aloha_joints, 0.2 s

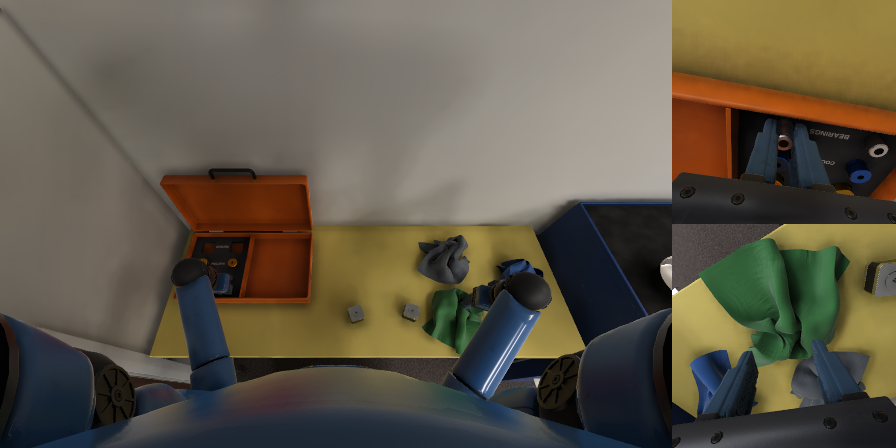R joints 38 -14 124 3 -102 -21, 316 -387 132, 14 -4 -99, 29 96 0, 58. L joints 25 -8 102 4 -86 -26, 397 348 43, 17 0 -99, 0 100 0, 18. Torso joints 775. Base. Head 0 57. Camera 100 0 887, 54 0 -84, 0 -100 0
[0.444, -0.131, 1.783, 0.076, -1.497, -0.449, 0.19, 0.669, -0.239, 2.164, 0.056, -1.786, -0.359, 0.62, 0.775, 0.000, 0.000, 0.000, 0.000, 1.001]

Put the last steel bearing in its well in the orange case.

[0.445, -0.132, 1.771, 0.077, -1.485, -0.450, 0.13, 0.669, -0.239, 2.164, 0.056, -1.786, -0.359, 0.62, 0.775, 0.000, 0.000, 0.000, -0.001, 1.001]
